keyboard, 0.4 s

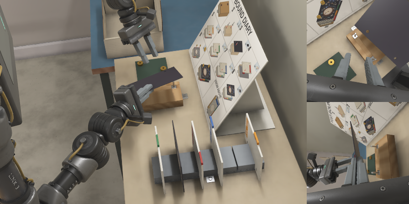R -103 970 1072, 53 15 84, 24 92 -31, 1. L -100 973 1232, 34 88 -32, -69 0 -73, 32. Base. Camera 1100, -6 69 72, 100 9 0

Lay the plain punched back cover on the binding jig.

R> d6 f35 w18 i6 e9 j8 x1
